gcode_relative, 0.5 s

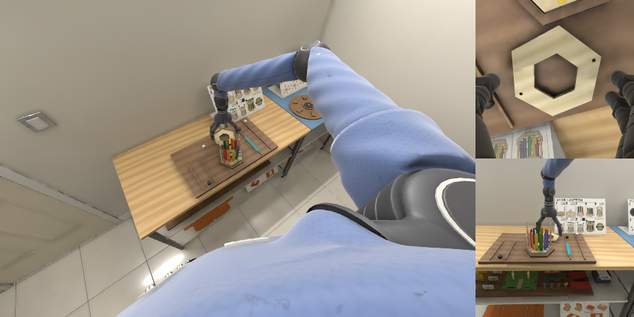R 878 -205 76, 0 0 -100, 10 100 0, 144, tips 0 -84 177, 15 83 178, -15 82 178. Base. Head -20 55. Camera 127 -30 896, 53 -19 -82, -34 -94 0

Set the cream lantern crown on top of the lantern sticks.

G91 G1 X0.6 Y0.7 Z-7.9
